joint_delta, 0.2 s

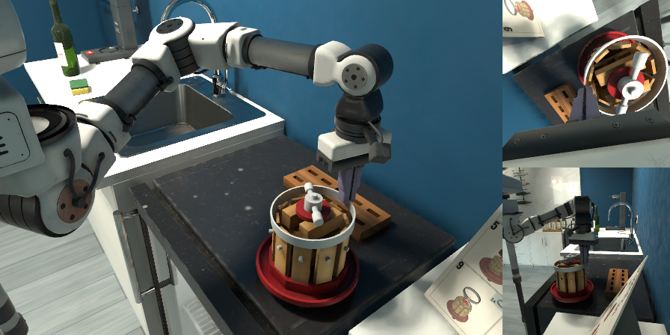R joints -28 109 83 106 71 90 -150, 656 -224 170, 1 -2 -100, -94 33 -2, 3. Torso joints 656. Base. Camera 175 -510 568, 56 63 -54, 75 -67 0

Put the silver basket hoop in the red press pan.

R501497505501503497500497 B500500500
